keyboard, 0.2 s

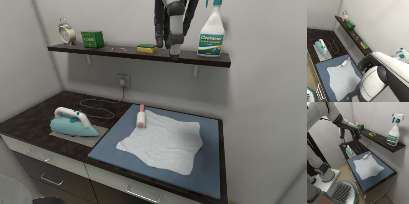R 36 69 390, -1 100 -1, -15 1 99, 99, tips 21 6 177, 30 127 178, 6 127 178, -18 127 173, -39 137 151. Camera 578, 0 51 86, 100 0 0

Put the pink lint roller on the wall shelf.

> a5 f24 w24 e8 x20 thumb 0 7 0 index 0 -8 0 middle 0 -8 0 ring 0 -7 0 little 0 -4 2
